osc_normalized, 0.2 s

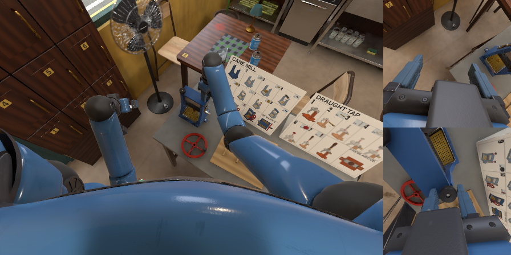R 600 -39 1013, 0 0 -100, 70 -72 0, 40. L 445 314 1125, 55 15 -82, 26 -97 0, 94. Base. Camera 91 4 1708, 43 3 -90, 7 -100 0

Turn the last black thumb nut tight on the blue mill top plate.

[-0.001, 0.000, 0.004, 0.002, 0.001, 0.714, 0.16, 0.000, 0.000, 0.000, 0.000, 0.000, 0.000, -1.00, 0.000, 0.000, 0.000]
